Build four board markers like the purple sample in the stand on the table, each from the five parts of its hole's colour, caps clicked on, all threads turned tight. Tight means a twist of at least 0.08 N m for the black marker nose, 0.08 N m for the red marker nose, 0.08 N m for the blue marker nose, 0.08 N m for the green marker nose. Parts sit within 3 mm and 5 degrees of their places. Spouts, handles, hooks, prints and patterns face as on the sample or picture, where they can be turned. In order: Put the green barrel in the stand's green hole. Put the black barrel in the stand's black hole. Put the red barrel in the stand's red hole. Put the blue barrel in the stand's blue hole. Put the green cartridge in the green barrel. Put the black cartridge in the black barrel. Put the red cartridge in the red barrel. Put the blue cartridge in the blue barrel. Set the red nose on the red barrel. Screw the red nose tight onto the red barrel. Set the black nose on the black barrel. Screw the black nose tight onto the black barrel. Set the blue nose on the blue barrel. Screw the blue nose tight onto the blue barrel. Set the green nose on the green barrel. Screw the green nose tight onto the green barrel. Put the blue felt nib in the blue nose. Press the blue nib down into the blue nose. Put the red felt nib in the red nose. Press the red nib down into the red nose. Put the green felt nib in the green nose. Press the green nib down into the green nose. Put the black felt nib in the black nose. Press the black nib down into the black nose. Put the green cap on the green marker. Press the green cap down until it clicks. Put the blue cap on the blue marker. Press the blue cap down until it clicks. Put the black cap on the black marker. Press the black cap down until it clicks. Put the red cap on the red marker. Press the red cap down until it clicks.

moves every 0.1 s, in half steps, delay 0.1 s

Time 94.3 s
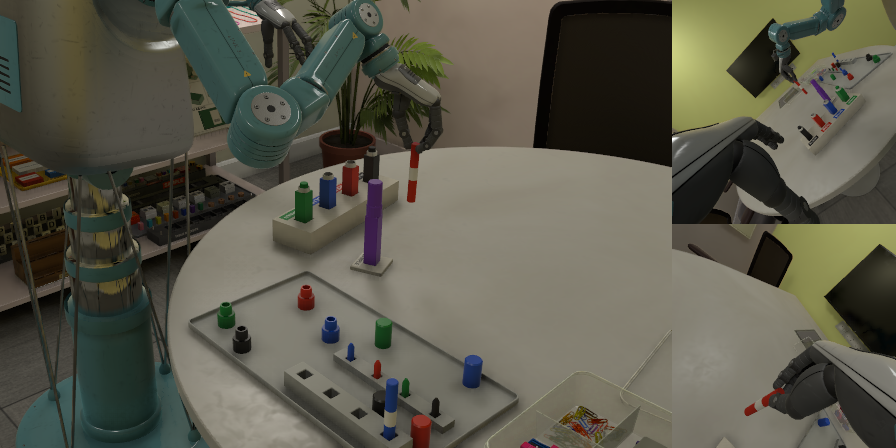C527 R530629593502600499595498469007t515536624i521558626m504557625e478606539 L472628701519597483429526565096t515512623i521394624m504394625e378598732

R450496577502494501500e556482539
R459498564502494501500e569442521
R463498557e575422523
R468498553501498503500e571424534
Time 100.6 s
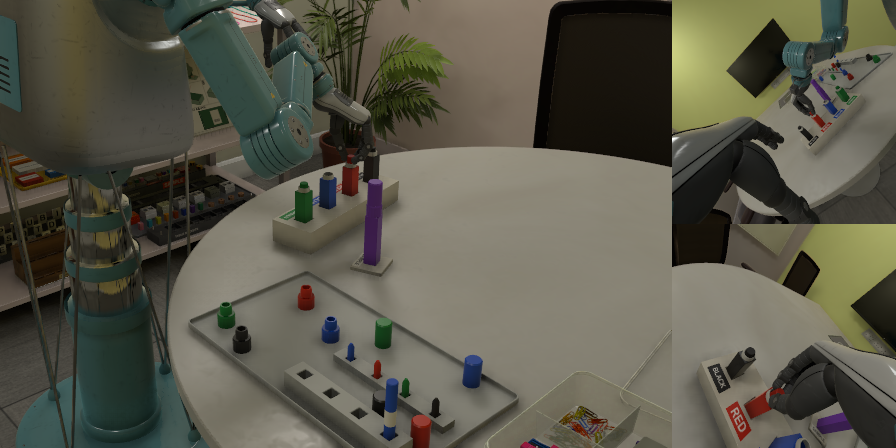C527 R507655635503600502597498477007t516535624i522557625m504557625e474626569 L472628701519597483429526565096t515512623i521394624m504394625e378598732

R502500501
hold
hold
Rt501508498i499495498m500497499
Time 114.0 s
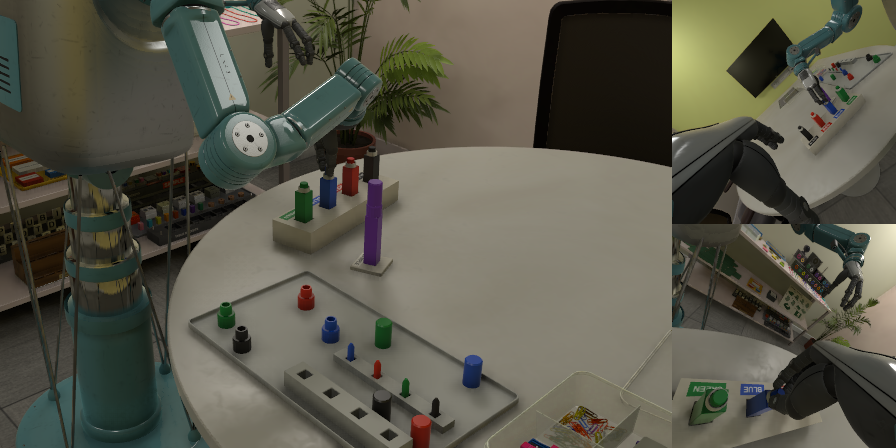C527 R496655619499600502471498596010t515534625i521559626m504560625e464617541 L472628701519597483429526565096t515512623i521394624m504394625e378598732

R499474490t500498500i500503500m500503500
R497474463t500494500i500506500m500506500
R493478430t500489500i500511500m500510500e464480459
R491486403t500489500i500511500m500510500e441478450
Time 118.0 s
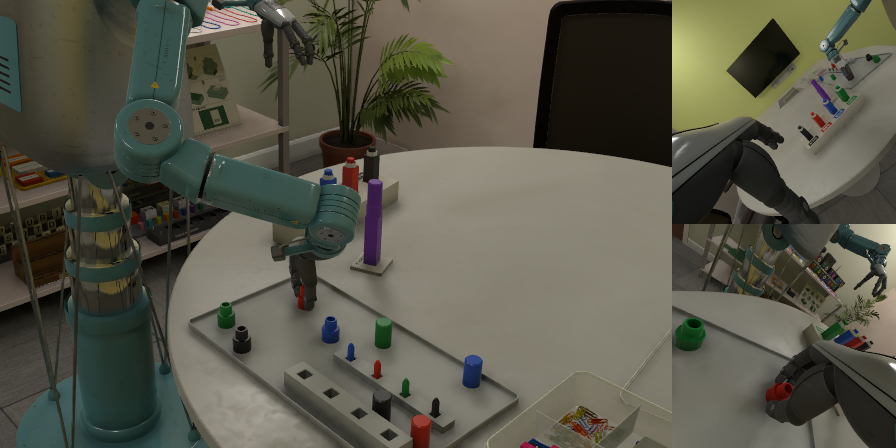C527 R489681544500600500471500596023t515527625i521566626m504566626e434608526 L472628701519597483429526565096t515512623i521394624m504394625e378598732

Rt500504499i500496499m500499500
Rt501509498i499494498m500499499
Rt501514496i499491497m501498498
Rm501497498
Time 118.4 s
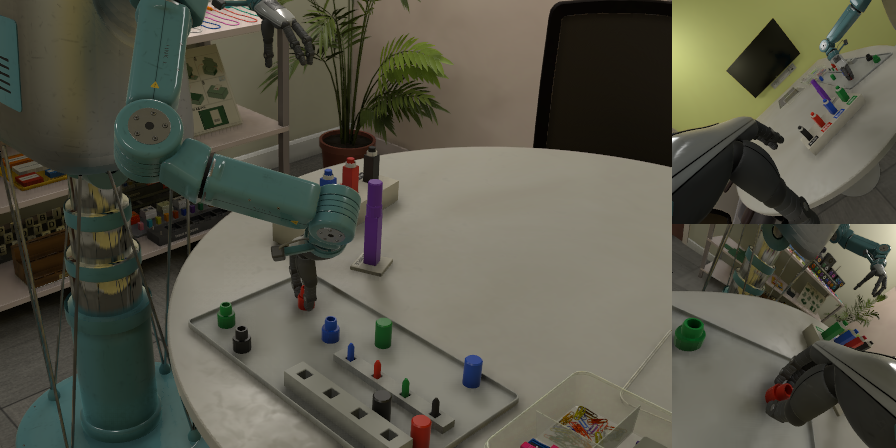C527 R489681544500600500471500596022t515528625i521564626m504565626e434608526 L472628701519597483429526565096t515512623i521394624m504394625e378598732

R500492500498498499500t501513497m500496499
R500474500i500491498m500496499
R498450511500490500500
R496428530502478501500
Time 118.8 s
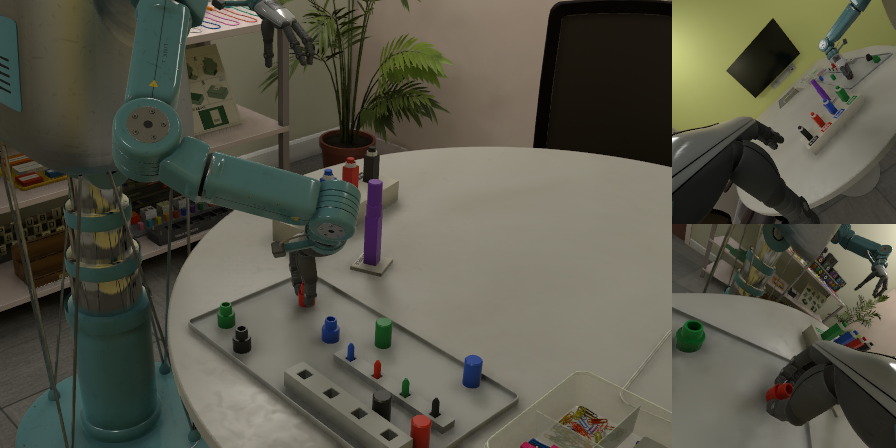C527 R488675545500600500468500595021t515529624i522564626m504565625e434606524 L472628701519597483429526565096t515512623i521394624m504394625e378598732

R496418556502462501500
R496422587500450500500t501514496i499490497m500495498
R498434607501440503500
R502446616501436503500
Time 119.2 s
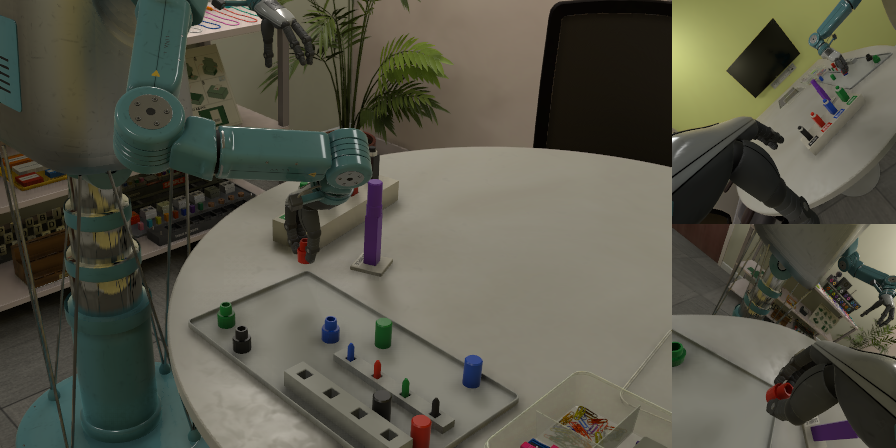C527 R488660559500600500442501582021t515529624i522564626m504565625e442602521 L472628701519597483429526565096t515512623i521394624m504394625e378598732

R508456617502432501500e626480512
R511464617502432501500e649466525
R514474604501438503500e644466541
R517482580501450503500
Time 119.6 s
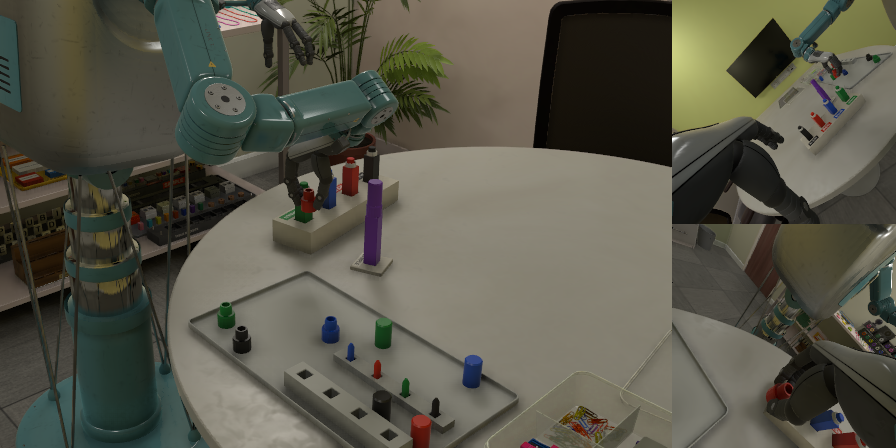C527 R489651584499600499410500544020t515529624i522564626m504564625e470596527 L472628701519597483429526565096t515512623i521394624m504394625e378598732

R519486565503460502500
R519490561503464502500e583478556
R522490560502464501500e569498563
R526492561502466501500
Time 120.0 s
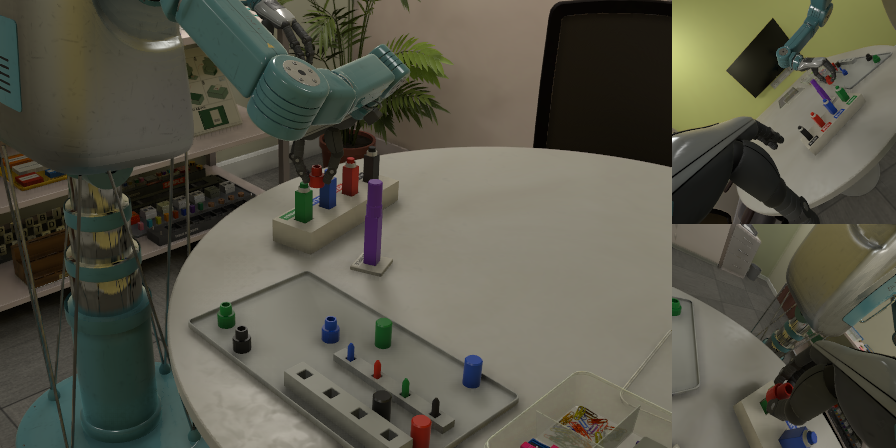C527 R493649598498600499401498515020t515529624i522564626m504564625e488593539 L472628701519597483429526565096t515512623i521394624m504394625e378598732

R524494564503464499500
R527492568501462498500
R534494582500458500500e536534613
R539496597502454501500e550500625
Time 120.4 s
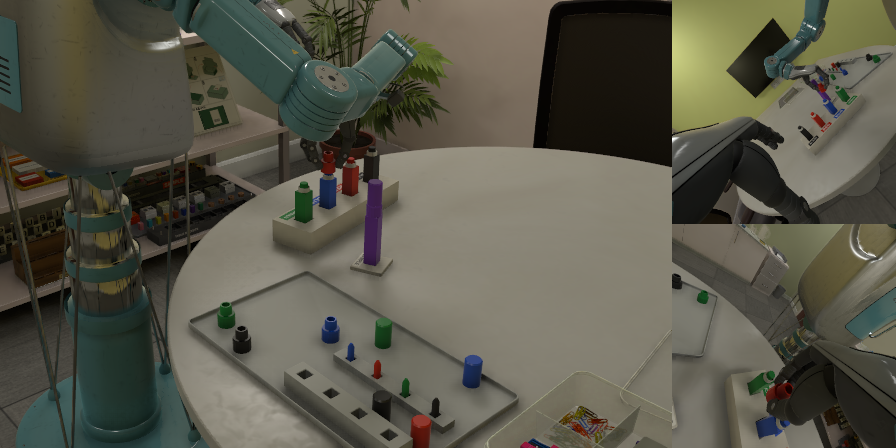C527 R500647614498600499402498483020t515529624i522564626m504564625e496603560 L472628701519597483429526565096t515512623i521394624m504394625e378598732

R538500596502458501500e551474616
R535504585501466498500e540468604
R524512564501476498500e523474577
R514518539501484498500e512482549
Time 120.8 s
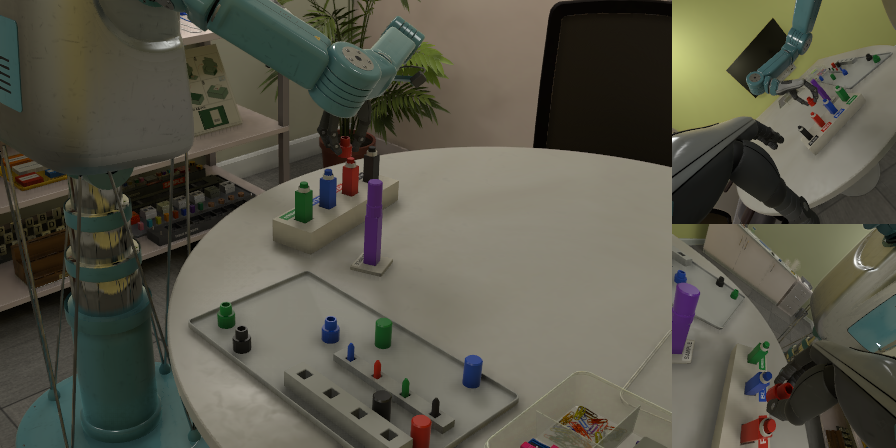C527 R506648631497600499409497459020t515529624i522564626m504564625e504597582 L472628701519597483429526565096t515512623i521394624m504394625e378598732

R506516518501492498500e505490522
R503506507
hold
R500500500
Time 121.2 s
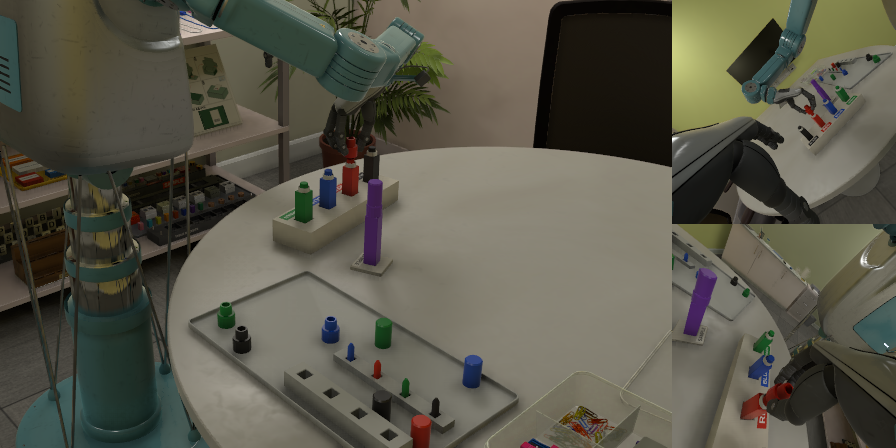C527 R508650634498600499411498454020t515529624i522564626m504564625e505596585 L472628701519597483429526565096t515512623i521394624m504394625e378598732

hold
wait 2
R500500500498500499500
R501502498498500496500
R501504498e505490499
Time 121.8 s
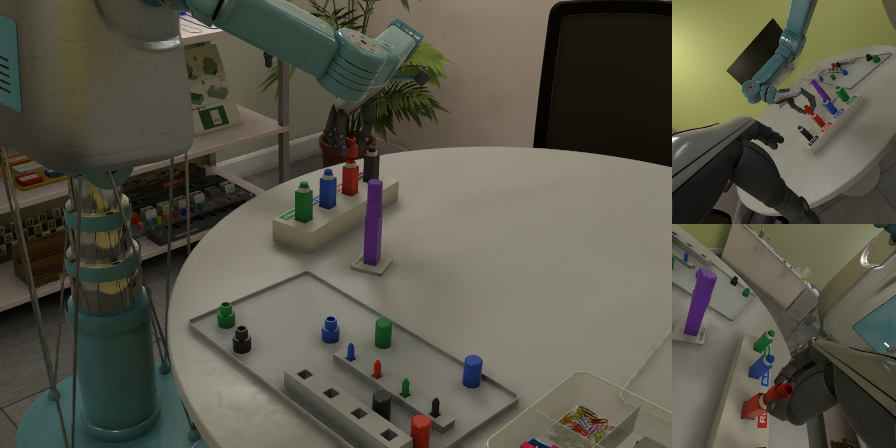C527 R508651634500600498411499454020t515529624i522564626m504564625e505596585 L472628701519597483429526565096t515512623i521394624m504394625e378598732

R501506498e507488500
R500508500e504490500
R500510500e503494502
R500510500e503494502
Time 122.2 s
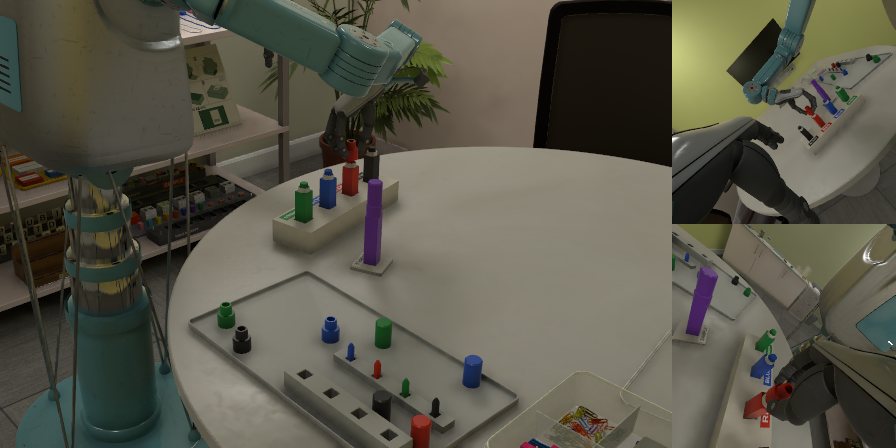C527 R508652634500600498411499455020t515529624i522564626m504564625e506594585 L472628701519597483429526565096t515512623i521394624m504394625e378598732

R500510500e503496502
R500510500e503494502
R500510500e503494502
R500510500e502494504
